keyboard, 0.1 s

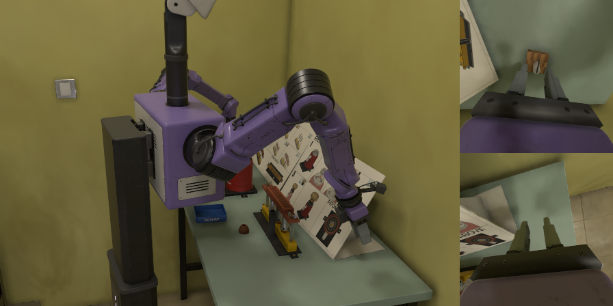R 386 682 1126, 40 91 8, 18 0 -98, 30. L 1 744 1979, 0 100 0, -100 0 0, 36. Base. Camera 814, 1 36 93, 100 -1 0

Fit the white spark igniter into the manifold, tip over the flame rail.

L> f3
